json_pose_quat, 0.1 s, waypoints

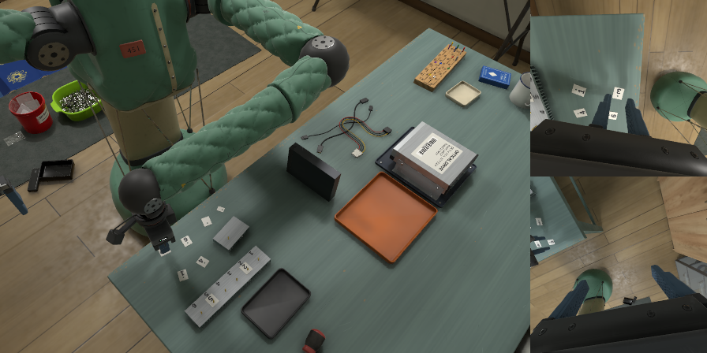R 593 -503 248, 0 0 -100, 0 -100 0, 110. L 685 -242 44, 0 0 -100, -100 6 0, 26. Camera 1177 -319 919, -47 35 -81, 57 82 3
{"right": {"position": [0.593, -0.503, 0.248], "rotation": [0.001, -1.000, 0.000, 0.001], "gripper": 0.110}, "left": {"position": [0.685, -0.242, 0.044], "rotation": [0.002, -0.687, 0.727, -0.001], "gripper": 0.026}}

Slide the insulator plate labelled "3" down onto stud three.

{"right": {"rotation": [0.000, -1.000, 0.000, 0.000]}, "left": {"position": [0.685, -0.242, 0.028], "rotation": [0.002, -0.687, 0.726, -0.001]}}
